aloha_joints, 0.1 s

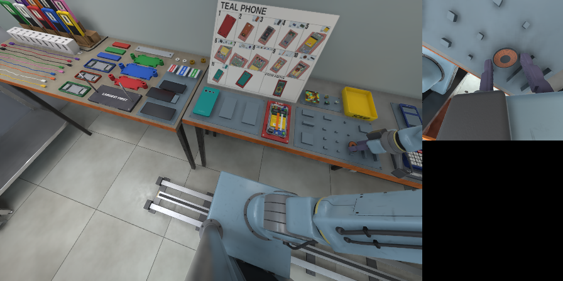R joints 85 18 47 123 -8 54 -102, 359 -223 847, 17 26 -95, 71 -71 -7, 44. Torso joints 343. Base. Camera 0 204 1310, 44 14 -89, 31 -95 0
[1.475, 0.319, 0.813, 2.153, -0.136, 0.938, -1.787, 0.61, 0.343, 0.000, 0.000, 0.000]

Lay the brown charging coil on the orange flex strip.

[1.470, 0.322, 0.812, 2.157, -0.134, 0.929, -1.781, 0.61, 0.343, 0.000, 0.000, 0.000]
